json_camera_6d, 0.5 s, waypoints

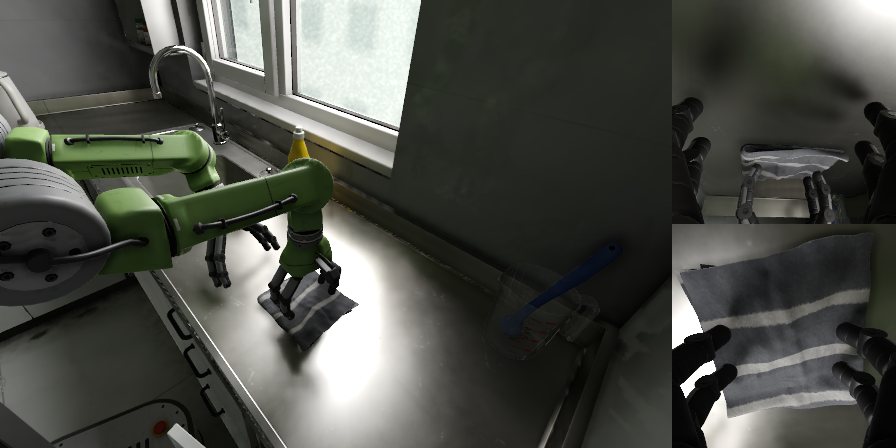R -59 143 626, -4 80 60, -78 35 -52, 83, tips 19 -49 146, 18 49 146, -18 50 147, -18 -50 147. L -196 85 692, 37 88 29, 56 -47 68, 126, tips 18 72 147, 18 -72 146, -18 -72 146, -18 72 146. Camera 513, 5 -81 -59
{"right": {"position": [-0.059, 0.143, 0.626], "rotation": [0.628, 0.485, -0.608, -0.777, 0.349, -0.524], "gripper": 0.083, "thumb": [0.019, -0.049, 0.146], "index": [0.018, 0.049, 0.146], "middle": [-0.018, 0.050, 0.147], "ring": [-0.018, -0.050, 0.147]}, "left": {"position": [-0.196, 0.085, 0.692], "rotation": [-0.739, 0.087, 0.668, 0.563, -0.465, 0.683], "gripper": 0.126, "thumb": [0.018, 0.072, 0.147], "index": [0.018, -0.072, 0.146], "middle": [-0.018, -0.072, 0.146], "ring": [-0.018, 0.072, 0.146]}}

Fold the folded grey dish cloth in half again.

{"right": {"position": [-0.064, 0.121, 0.603], "rotation": [0.622, 0.474, -0.624, -0.782, 0.336, -0.525], "gripper": 0.050, "thumb": [0.019, -0.037, 0.146], "index": [0.018, 0.027, 0.146], "middle": [-0.018, 0.027, 0.147], "ring": [-0.018, -0.027, 0.147]}, "left": {"position": [-0.196, 0.084, 0.691], "rotation": [-0.739, 0.087, 0.668, 0.563, -0.466, 0.683], "gripper": 0.126, "thumb": [0.018, 0.071, 0.147], "index": [0.018, -0.072, 0.146], "middle": [-0.018, -0.072, 0.146], "ring": [-0.018, 0.072, 0.146]}}
